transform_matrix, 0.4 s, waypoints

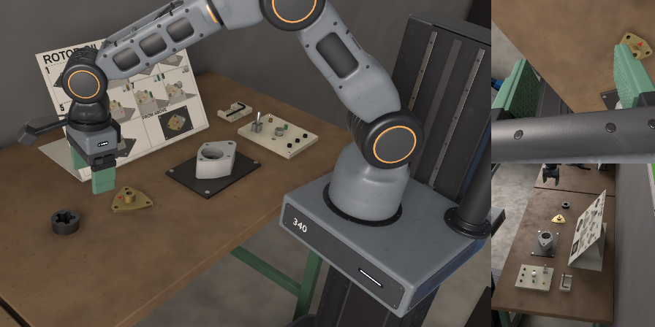R 481 -298 192, 0 1 -100, -8 -100 -1, 74. Base. Camera 832 405 737, -61 -58 -55, -74 67 11
matrix: 0.997 -0.080 -0.003 0.481 -0.080 -0.997 0.005 -0.298 -0.004 -0.005 -1.000 0.192; gripper: 0.074
base: 0.000 0.000 0.000

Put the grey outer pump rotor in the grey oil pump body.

matrix: 0.976 -0.219 0.003 0.489 -0.219 -0.976 0.001 -0.396 0.003 -0.002 -1.000 0.071
